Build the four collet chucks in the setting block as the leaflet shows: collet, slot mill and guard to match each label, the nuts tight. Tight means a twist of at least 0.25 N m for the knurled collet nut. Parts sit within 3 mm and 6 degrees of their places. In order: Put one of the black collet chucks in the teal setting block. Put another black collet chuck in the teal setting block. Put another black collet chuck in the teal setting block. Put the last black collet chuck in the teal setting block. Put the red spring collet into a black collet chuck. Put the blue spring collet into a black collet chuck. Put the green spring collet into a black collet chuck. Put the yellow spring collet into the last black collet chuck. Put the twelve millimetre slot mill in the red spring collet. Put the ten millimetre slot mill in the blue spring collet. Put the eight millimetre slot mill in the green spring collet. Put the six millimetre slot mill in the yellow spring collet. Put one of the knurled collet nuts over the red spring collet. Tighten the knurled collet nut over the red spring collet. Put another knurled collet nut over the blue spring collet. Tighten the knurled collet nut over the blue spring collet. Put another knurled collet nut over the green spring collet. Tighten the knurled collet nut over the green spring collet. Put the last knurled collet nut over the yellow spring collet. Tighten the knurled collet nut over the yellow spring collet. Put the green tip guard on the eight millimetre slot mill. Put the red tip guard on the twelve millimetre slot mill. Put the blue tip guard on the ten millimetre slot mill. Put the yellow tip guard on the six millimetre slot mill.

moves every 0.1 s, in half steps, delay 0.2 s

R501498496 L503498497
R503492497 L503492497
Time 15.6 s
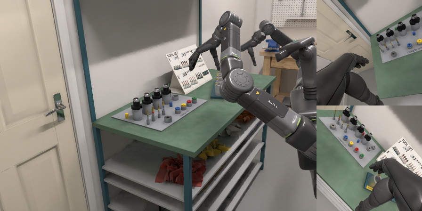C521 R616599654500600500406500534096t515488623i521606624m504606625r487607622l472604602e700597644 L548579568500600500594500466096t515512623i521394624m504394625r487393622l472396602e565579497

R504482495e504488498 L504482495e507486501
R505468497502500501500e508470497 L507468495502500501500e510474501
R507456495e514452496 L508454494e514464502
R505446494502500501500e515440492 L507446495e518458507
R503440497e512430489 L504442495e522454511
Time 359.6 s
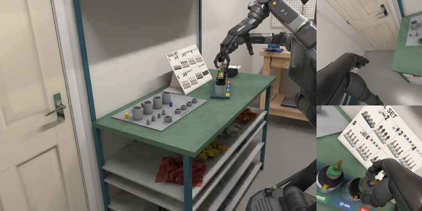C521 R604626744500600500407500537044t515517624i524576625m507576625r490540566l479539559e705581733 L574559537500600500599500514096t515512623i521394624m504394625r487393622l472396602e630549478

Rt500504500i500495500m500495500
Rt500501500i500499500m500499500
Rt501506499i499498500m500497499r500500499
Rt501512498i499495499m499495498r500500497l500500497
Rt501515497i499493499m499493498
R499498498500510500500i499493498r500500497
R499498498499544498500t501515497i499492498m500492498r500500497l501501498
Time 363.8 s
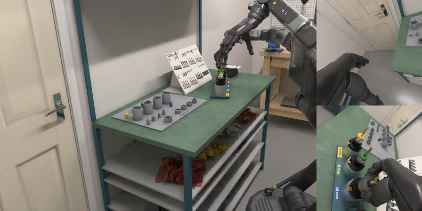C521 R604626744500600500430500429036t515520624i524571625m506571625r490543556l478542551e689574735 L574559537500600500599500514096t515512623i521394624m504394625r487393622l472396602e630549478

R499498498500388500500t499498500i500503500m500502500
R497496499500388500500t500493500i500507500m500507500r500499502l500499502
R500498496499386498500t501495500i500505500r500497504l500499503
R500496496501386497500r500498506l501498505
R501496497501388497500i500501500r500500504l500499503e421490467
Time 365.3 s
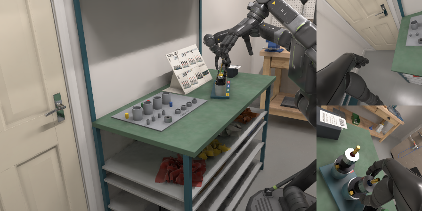C521 R604626744500600500593500536051t515514625i524579625m506580625r490541566l478540559e655560727 L574559536500600500599500514096t515512623i521394624m504394625r487393622l472396602e630549478

R501498497500390500500e588542528
R501500497500388500500
R503498501500388500500
R502496499501388502500
R502496499501390502500
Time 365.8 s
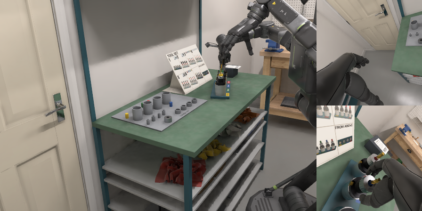C521 R604626744500600500522500598051t515514625i524579625m506580625r490541566l479539559e675566734 L574559536500600500599500514096t515512623i521394624m504394625r487393622l472396602e630549478

R502500499500390500500
R500500500500390500500
R500500500498394501500e569528488
R501498502499406503500
R499496503499440503500
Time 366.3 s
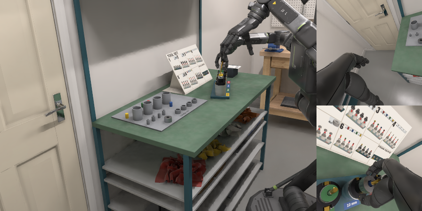C521 R604626744501600500432501573051t515514625i524579625m506580625r490541566l479539559e699580734 L575559537500600500599500514096t515512623i521394624m504394625r487393622l472396602e630549478

hold
hold
hold
Rt500503500i500497500m500497500
Rt500505500i500495500m500495500
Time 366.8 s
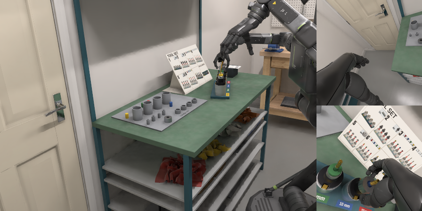C521 R604626744500600500407500537051t515514625i524579625m506580625r490541566l479539559e705582733 L574559537500600500599500514096t515512623i521394624m504394625r487393622l472396602e630549478

Rt500505500i500495500m500495500
Rt500505500i500495500m500495500
Rt500505500i500495500m500495500
Rt500500499i500495500m500495500
Rt500499500i500498500m500495500
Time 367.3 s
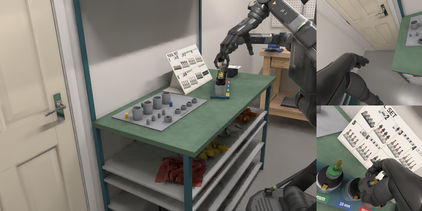C521 R604626744500600500407500537038t515519625i524572625m506573625r490541566l479539559e705582733 L574559537500600500599500514096t515512623i521394624m504394625r487393622l472396602e630549478

Rt500506499m500498499
Rt501513498i499496499m500497498r500500497l500500498
Rt501515497i499495499m500496498
R499498498500506500500r500500497l501500497
R499498498500538500500i499494499m500494499r500500497
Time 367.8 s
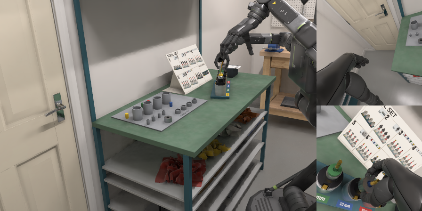C521 R604626744500600500407500537036t515520624i524571625m506572625r490541564l479539558e705582733 L574559537500600500599500514096t515512623i521394624m504394625r487393622l472396602e630549478

R499498498500572500500t500513497m500493498l501501498
R499500498502598499500i499493499r500500497l500500498
R499500498500608500500t501514497l500500498
R499498498500614500500m499492498r500500497l500500498
R499498498499616498500l500501498
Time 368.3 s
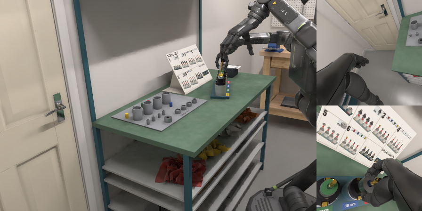C521 R604626744500600500437500578035t515521624i524571625m507572625r491541560l479540555e700579734 L574559536500600500599500514096t515512623i521394624m504394625r487393622l472396602e630549478

R499500498499616498500r499501498l500501498
R499498498499614498500e393466490
R501498497500614500500
R502498499499614498500t502514498r500501499l500501499
R501500497499614498500e415486477
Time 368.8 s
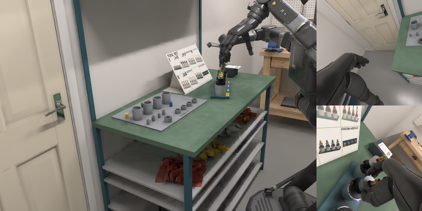C521 R604626744499600500530500595035t514522624i524571626m506572625r490541557l479541552e676571734 L574559537500600500599500514096t515512623i521394624m504394625r487393622l472396602e630549478

R501500497499614498500e425478474
R501498497500612500500t502514497i499493498r500501499e434472473
R501498497500614500500e444480474
R501500497500614500500e452486477
R501500497500614500500
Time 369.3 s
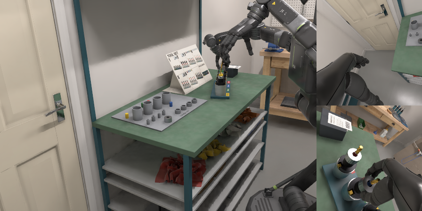C521 R604626744500600500596500527035t516522624i524571625m506572625r490542556l478542551e656565729 L574559537500600500599500514096t515512623i521394624m504394625r487393622l472396602e630549478

R501498497501612502500e484506493
R501498497501614502500
R501498497501612502500
R501500497499614503500t499514497m500493498
R501498497499614503500
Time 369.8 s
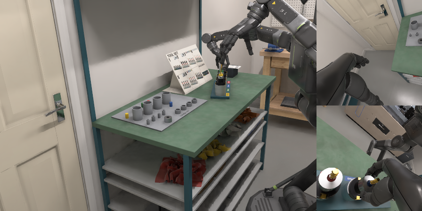C521 R604626744500600501569500427035t516521624i524571625m506571625r490543556l478542551e650566726 L574559537500600500599500514096t515512623i521394624m504394625r487393622l472396602e630549478

R501498497500614500500
R499498498500612500500
R499498498501614502500
R499500498501614502500
R499500498499614503500
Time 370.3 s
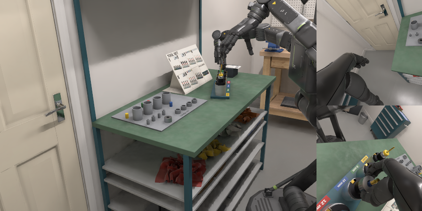C521 R604626744501600501478501402035t515521624i524571625m506571625r490543556l478542551e672569734 L574559537500600500599500514096t515512623i521394624m504394625r487393622l472396602e630549478

R498498497499582503500
R498498497499542503500
hold
hold
hold
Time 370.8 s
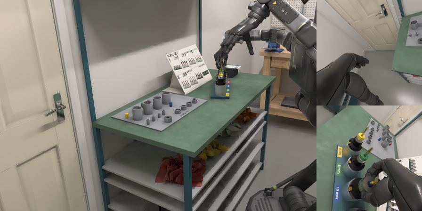C521 R604626744499600500428500430035t514521624i524570625m506571625r490543556l478542551e690575735 L575559537500600500599500514096t515512623i521394624m504394625r487393622l472396602e630549478

R497498499500492500500t501510498i499496499m500495498
R497498499499480498500t500502500i500499500m500499500
R497500499501444497500t500499500i500501500m500501500
R499500498502408499500t499499500i500501500m500502500e399462493
R499500498500388500500t499498500i500502500m500502500
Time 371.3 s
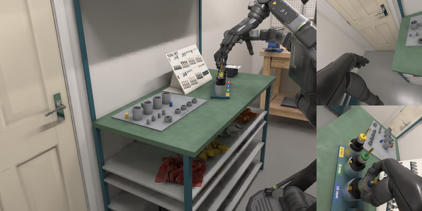C521 R604626744500600500435500424037t515520624i524571625m506572625r490543556l478542551e688574735 L575559537500600500599500514096t515512623i521394624m504394625r487393622l472396602e630549478

R497496499500384500500t499498500i500502500m500503500
R499500498499382498500t500494500i500506500m500506500r500499502l500499501
R500498496501380497500t500495500r500497503l501497503e395488461
R502496496501382497500i500504500r500498506l500498505
R503494498502382499500r500499504l500499503
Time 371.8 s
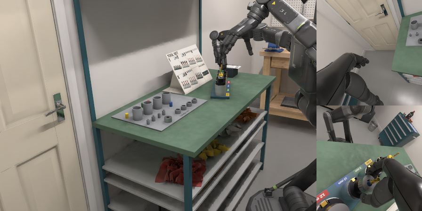C521 R603627744499600500525500403047t514515624i524577625m506577625r490542557l478541552e661568731 L574559537500600500599500514096t515512623i521394624m504394625r487393622l472396602e630549478

R502496499502384499500t501500500r500500503l500500502
R503498498501382497500r500500502l501500502
R502498499501382497500r500500502e501476497
R502496499502384499500r500500502l500500502
R502496499500384500500r500500502l500500502
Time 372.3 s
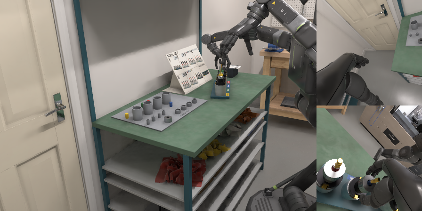C521 R604627744500600500596500471051t515514624i524579625m506579625r490540563l479539557e649564726 L574559537500600500599500514096t515512623i521394624m504394625r487393622l472396602e630549478

R503498498500384500500r500500502e549482518
R502498499500382500500r500500502l501500502
R501498497500384500500
R501498497500384500500e586528529
R501498497500384500500e597548529
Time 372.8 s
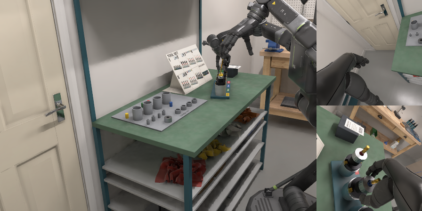C521 R604626744500600499568500573051t515514624i524579625m506579625r490540566l479539560e662560730 L574559536500600500599500514096t515512623i521394624m504394625r487393622l472396602e630549478

R502498499500384500500
R502498499501384502500
R502498499501384502500
R502498499501384502500
R500498500500386500500
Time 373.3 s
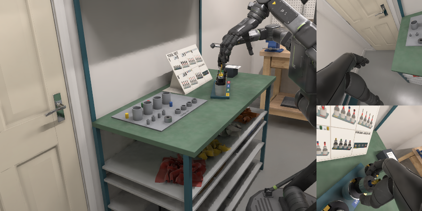C521 R604626744500600499484501599051t515514624i524579625m506579625r490540566l479539560e682570735 L574559537500600500599500514096t515512623i521394624m504394625r487393622l472396602e630549478

R500498500501392502500
R501498502501428502500e548516491
R500498500499468503500
hold
R497500499
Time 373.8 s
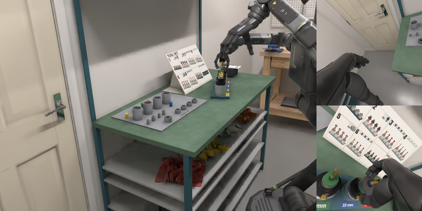C521 R604626744500600501417500556051t515514624i524579625m506579625r490540566l479539560e703581733 L575559537500600500599500514096t515512623i521394624m504394625r487393622l472396602e630549478

hold
Rt500505500i500495500m500495500
hold
Rt500505500i500495500m500495500
Rt500504500i500495500m500495500
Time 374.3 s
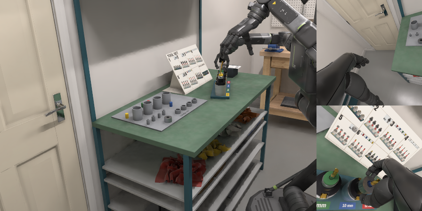C521 R604626744499600500417500556046t515516624i524577625m506577625r490540566l479539560e703581733 L574559537500600500599500514096t515512623i521394624m504394625r487393622l472396602e630549478

Rt500504500i500495500m500495500
Rt500499500i500495500m500495500
Rt500505499i499498500m500497499
Rt501522495i499491498m500491497r500500498l500500498
R501498497t503536488i498484495m500484493r500500497l500500497
Rt504540484i498481494m500482492r500500497
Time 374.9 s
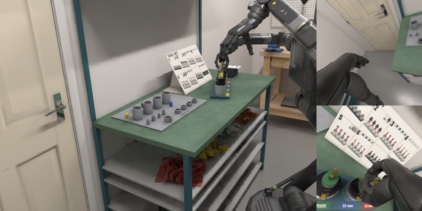C521 R604626744499600500417500556037t515519624i524571626m506571626r490540566l479539560e703581733 L574559537500600500599500514096t515512623i521394624m504394625r487393622l472396602e630549478

R499498498502518499500t504540485i497479494m499479492r500500497l501500497
R499498498499556498500r500500497
R499498498499590498500t503533488i498483495m499482493r500500497l501501498
R499498498500606500500t502528491i499485496m500485495r500500497l500500498
R499498498502610499500t502530490m501484494l500500498
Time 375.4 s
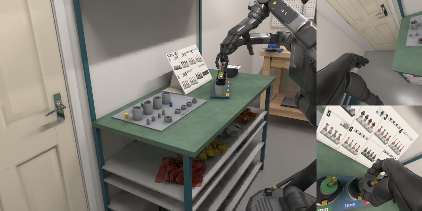C521 R604626744500600499440501580033t516522624i524570625m505570625r490540561l479539555e698578734 L574559537500600500599500514096t515512623i521394624m504394625r487393622l472396602e630549478

R501498497502612499500t503534488i497483495m500482493r500501497l500500498
R501498497499612498500t504538485i497481494m500480492l500501498e394458492
R501498497499614498500t504540484i497480493m499479491
R501498497499612498500r499501499l500501499
R501498497500612500500t504538485i497481494m499480492l500501499
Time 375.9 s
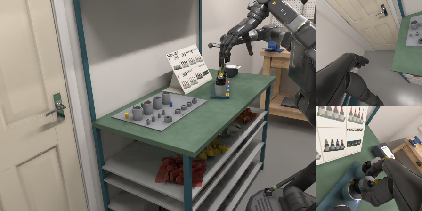C521 R604626744499600500521500598033t515522624i524570625m506571625r491541557l479540552e678570735 L574559537500600500599500514096t515512623i521394624m504394625r487393622l472396602e630549478

R501498497500610500500r499501499
R501498497500612500500t505539484i497480494m499479492r500501499l500501499e433490476
R500498496500610500500r500502499e439482475
R500498496500610500500e447480475
R501498497500610500500e458486478
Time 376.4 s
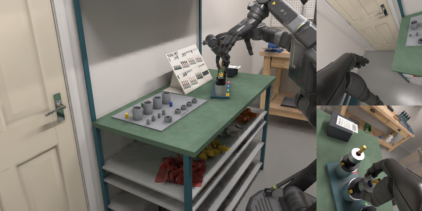C521 R604627744500600500593500538033t515522624i524570625m506571625r490542556l478542551e658566730 L574559537500600500599500514096t515512623i521394624m504394625r487393622l472396602e630549478

R501498497501610502500
R501498497501612502500
R501498497499612503500e506514506
R501498497499610503500
R500498496501610502500t502537486m500480492
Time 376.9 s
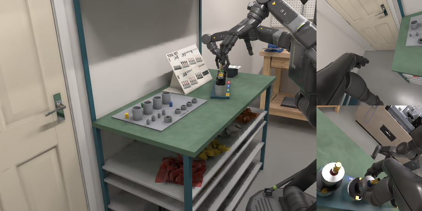C521 R604627744501600500584500446033t517522624i524570625m505570625r490543556l478542551e649565726 L574559537500600500599500514096t515512623i521394624m504394625r487393622l472396602e630549478

R498498497501610502500t500530490i497484495m501484494
R499498498501610502500t501532489i497483495m500483494
R499498498499608503500t501536487i497481494m500482493
R499498498498600501500t502540484i497480493m499480491
R499498498500586500500t502538485i497480494m499480492
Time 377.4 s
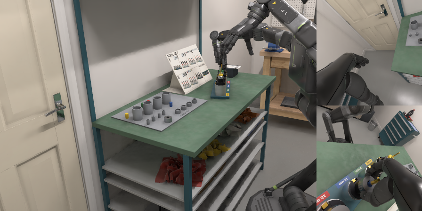C521 R604627744500600500495500400033t516522624i524570625m506570625r490543556l478542551e667568733 L574559537500600500599500514096t515512623i521394624m504394625r487393622l472396602e630549478

R496498498500572500500t502531490i498485496m499484494
R496498498501562502500t504534488i497483495m500482493
R497498499501560502500t507538485i497482494m500480492
R497498499501558502500t508540484i497482494m499479491
R496498500500558500500t510540484
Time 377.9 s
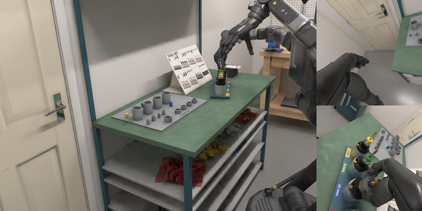C521 R604627744500600500441500419033t511522624i524568625m507571625r490543556l478542551e683572735 L575559537500600500599500514096t515512623i521394624m504394625r487393622l472396602e630549478

R496498500500550500500t512540484e544524496
R497498502501532502500t514540484m498478491
hold
R495498503502504499500t517540484m497477491
hold
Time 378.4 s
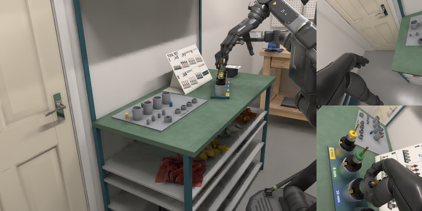C521 R604627743499600499416499446032t507522623i525567625m508572625r490543556l478542551e695577735 L575559536500600500599500514096t515512623i521394624m504394625r487393622l472396602e629549478

Rt516535488i497486496m498480493
R497498502502496499500t506516497i498494498m500491497
R498498501502488499500t498500500i499500500m502501500
R498500501502456499500t498499500i499501500m501502500
R498500501502418499500t498499499i500501500m501502500e419464503
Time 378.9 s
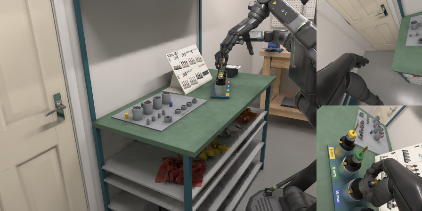C521 R604626744500600500418499443034t509521624i525568625m507572626r490543556l478542551e694577735 L575559537500600500599500514096t515512623i521394624m504394625r487393622l472396602e630549478

R498500501502392499500t499499499i500501500m501502500
R498500501501386497500t500496500i500503500m501504500e373456487 Le503498498
R499500498501384497500t504492500i499510500m500509500r500499502l500499501
R499494498500384500500t505492501i499512500m499508500r500498506l501498505
R502496496499384498500t505496501i499507500m499504500r500499504l500498504
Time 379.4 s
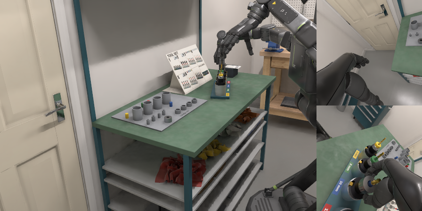C521 R604627744500600500478500403042t508517624i525572625m508576626r490543556l478542551e675570734 L574559537500600500599500514096t515512623i521394624m504394625r487393622l472396602e630549478

R502498496501384497500t504499501m499500500r500497504l501499506
R501498497502386499500t503501500r500499505e430488471
R502498499502386499500l501499504 Le496506500
R503496498502386499500r500501503l500500502
R503496498502386496500l500500501
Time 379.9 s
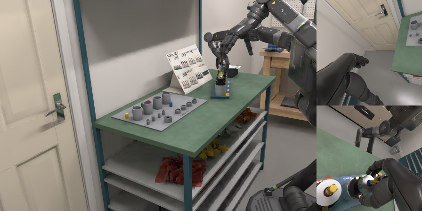C521 R603627744499600500576501435055t515512624i524582625m507582626r490540564l479539559e650566726 L574559537500600500599500514096t515512623i521394624m504394625r487393622l472396602e630549478

R502496499502386496500r500500501e509476500
R502496499502386499500
R502498499500386500500
R503498498500388500500e550488520
R502498499500388500500
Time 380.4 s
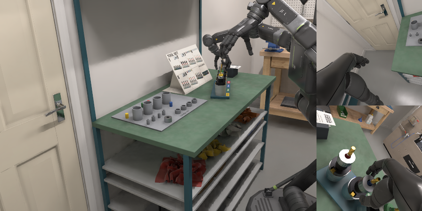C521 R603627744500600500598500518054t515512624i524582625m507582626r490540566l479539560e651562726 L574559536500600500599500514096t515512623i521394624m504394625r487393622l472396602e629549478

R502498499500388500500
R502498499500388500500e585530528
R502498499500388500500
R502498499500400500500
R501496497503418501500
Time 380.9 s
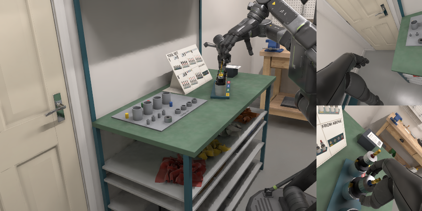C521 R604627744500600499539501592054t515512624i524582625m507582626r490540566l479539560e668562732 L574559536500600500599500514096t515512623i521394624m504394625r487393622l472396602e629549478

R501498497503448501500
hold
R499498498500496500500
hold
hold
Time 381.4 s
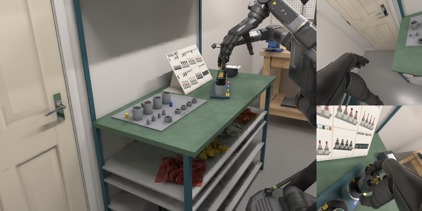C521 R604627744500600501491499600054t515512624i524581625m507582626r490540566l479539560e683571735 L575559537500600500599500514096t515512623i521394624m504394625r487393622l472396602e629550478

R500498500t500505500i500495500m500495499
Rm500494499
Rt500505500i500495500m500495500
Rt500504500i500495500m500495500
Rt500504500i500495500m500495500
Rt500504500i500495500m500495500
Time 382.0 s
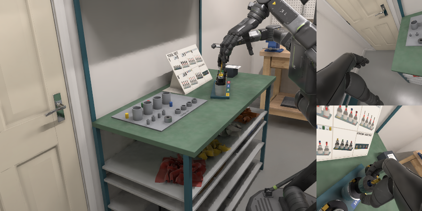C521 R604627744500600500491500600044t515517624i524576625m507576625r490540566l479539560e683571735 L574559537500600500599500514096t515512623i521394624m504394625r487393622l472396602e629550478

Rt500504500i500499500m499500500
Rt500504500m500501500
Rt501511498i499493499m500494498r500500499l500500499
Rt502525492i498485496m500485495r500500497l500500497
Rt504538485i497478494m499479492l501500497
Rr500500497
R501496497500508500500t504538485i497478494m499479493r500500497l501501498
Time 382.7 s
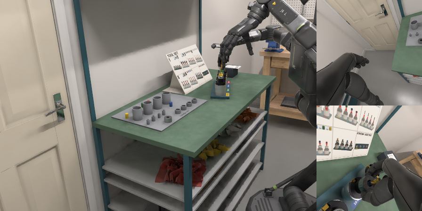C521 R604627744500600500491500600033t515523624i524571625m506571625r490540563l479539557e683571735 L574559537500600500599500514096t515512623i521394624m504394625r487393622l472396602e629550478

R502496499500526500500l500500498
R502498499500542500500m500479492r500500497l500500498
R501498497500552500500l500500498
R503498498499558498500t510539484r500501497l500501498
R505498497499560498500
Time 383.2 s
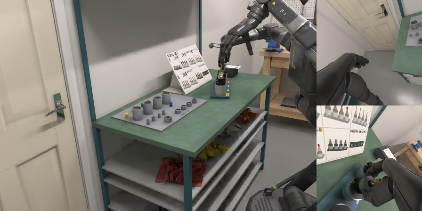C521 R603627744500600500509500600032t510523624i525570625m507572625r490540560l479540554e679569735 L574559537500600500599500514096t515512623i521394624m504394625r487393622l472396602e629550478

R505498497500552500500t516538485i496481494m498478491r500501498l500501498
R504496495500532500500t519538485
Rt522538485m497477491r499501499
hold
Rt524539484r500501499l500501499
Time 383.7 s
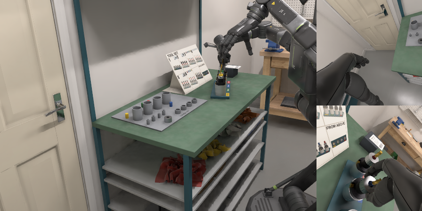C521 R603627744500600501544499590031t503524623i525568625m508572625r490541557l478541552e669565733 L574559537500600500599500514096t515512623i521394624m504394625r487393622l472396602e629550478

Rt520534488i496484495m499480493r500501499
Rt509515497i498493498m500491497
Rt499500500i499500500m501500500r500499501l500499501
Rt499499500i500501500m500501500r500499501
Rt500498500i500501500m499501500
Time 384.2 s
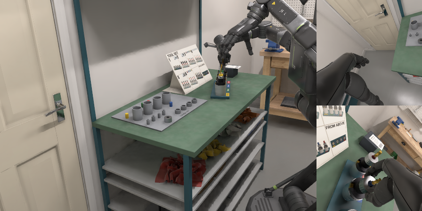C521 R603627744500600501545499590032t504524623i526569625m507573626r490542556l478542551e669565733 L574559537500600500599500514096t515512623i521394624m504394625r487393622l472396602e629550478

Rt500498500i500501500m499501500
Rt501495500i500503500m499504500
Rt506491500i499509499m500510499r500500503l501498502
R502498499500502500500t508487501i499515499m500513499r500499504l501498503
Rt508490501i498511500l501499505
